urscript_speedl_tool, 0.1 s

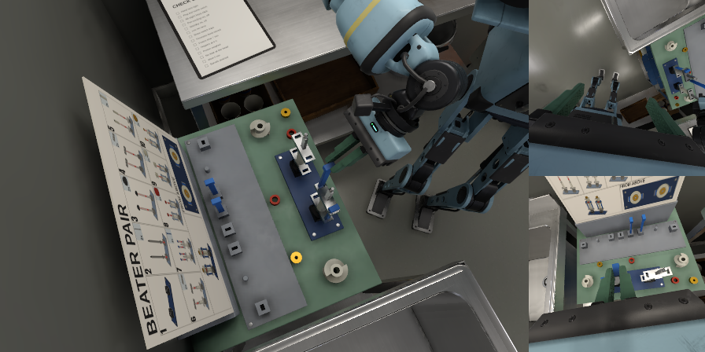R 124 572 231, -58 77 -27, -41 1 91, 11. L 483 374 103, 0 100 0, -94 0 34, 110. Base. Camera 1629, -1 94 34, 100 1 0

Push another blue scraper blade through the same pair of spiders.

speedl(in_tool([-0.018, 0.000, 0.023, 0.09, -0.08, -0.04]), a=5) # right
rq_move(255) # right
speedl(in_tool([0.000, 0.000, 0.000, 0.00, 0.00, 0.00]), a=5) # left
rq_move(0) # left
set_base([0.000, 0.000, 0.00])
